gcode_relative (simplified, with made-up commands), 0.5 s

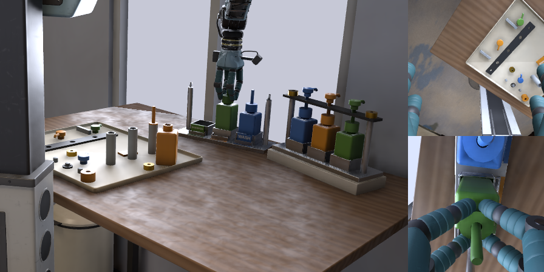R 549 -412 136, 0 0 -100, -95 31 0, 2, tips 20 -8 129, 19 10 130, -19 11 130, -19 -10 129. L 472 144 453, 0 0 -100, 0 -100 0, 112, tips 19 66 131, 19 -66 131, -19 -66 131, -19 66 131. Base. Camera -1075 -463 478, 96 7 -28, 9 -99 6

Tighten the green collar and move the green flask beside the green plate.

T1 G91 G1 X22.7 Y49.5 Z16.9 A-0.1 B-0.1 C2.5 S0.0
T1 M100 (thumb) -0.7 -0.8 -0.2
T1 M100 (index) 0.0 -0.3 0.1
T1 M100 (middle) 0.0 0.2 0.4
T1 M100 (ring) 0.0 0.0 1.1
T2 G91 G1 X0.1 Y0.1 Z0.0
